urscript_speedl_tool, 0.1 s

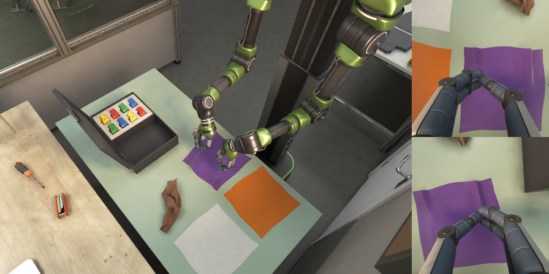R 9 1146 705, -24 95 -21, -67 0 74, 0, tips 0 -4 145, 12 4 147, -12 5 146. L 109 1145 597, -25 94 -22, -68 0 74, 0, tips 0 4 145, 12 -5 146, -12 -4 146. Base. Camera 2084, 2 83 55, 100 -3 0

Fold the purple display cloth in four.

speedl(in_tool([-0.064, 0.006, -0.015, 0.03, -0.11, -0.04]), a=5) # right
rq_move(225) # right
set_thumb([0.000, -0.142, 0.018]) # right
set_index([0.000, 0.139, 0.013]) # right
set_middle([0.000, 0.142, 0.013]) # right
speedl(in_tool([0.028, -0.003, 0.015, 0.03, -0.11, -0.03]), a=5) # left
rq_move(226) # left
set_thumb([0.000, 0.140, 0.019]) # left
set_index([0.000, -0.143, 0.018]) # left
set_middle([0.000, -0.143, 0.018]) # left
set_base([0.000, 0.000, 0.00])
